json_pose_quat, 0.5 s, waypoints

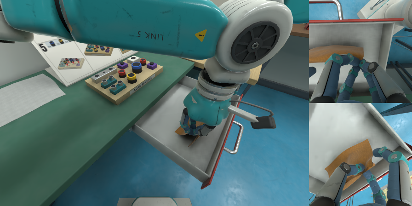R 449 -199 779, -5 5 -100, -66 -75 -1, 0, tips 0 1 119, 40 0 123, 0 13 120, -75 0 122. L 314 -99 778, -2 2 -100, -99 -11 2, 0, tips 0 2 124, 11 0 115, 0 -5 123, -7 0 123. Base. Head 0 46. Camera 157 0 1038, 70 0 -72, 0 -100 0
{"right": {"position": [0.449, -0.199, 0.779], "rotation": [0.015, -0.936, 0.351, 0.031], "gripper": 0.000, "thumb": [0.000, 0.001, 0.119], "index": [0.040, 0.000, 0.123], "middle": [0.000, 0.013, 0.120], "ring": [-0.075, 0.000, 0.122]}, "left": {"position": [0.314, -0.099, 0.778], "rotation": [0.001, 0.747, -0.665, -0.015], "gripper": 0.000, "thumb": [0.000, 0.002, 0.124], "index": [0.011, 0.000, 0.115], "middle": [0.000, -0.005, 0.123], "ring": [-0.007, 0.000, 0.123]}, "base": [0.000, 0.000, 0.000], "head": [0.000, 0.801]}

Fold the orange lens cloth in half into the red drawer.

{"right": {"position": [0.436, -0.215, 0.805], "rotation": [0.016, -0.921, 0.387, 0.033], "thumb": [0.000, 0.017, 0.106], "index": [0.041, 0.000, 0.123], "middle": [0.000, -0.011, 0.103]}, "left": {"position": [0.310, -0.105, 0.807], "rotation": [0.001, 0.717, -0.697, -0.015], "thumb": [0.000, -0.025, 0.103], "index": [0.000, 0.000, 0.109], "middle": [0.000, 0.028, 0.093], "ring": [0.026, 0.000, 0.094]}, "head": [-0.002, 0.801]}
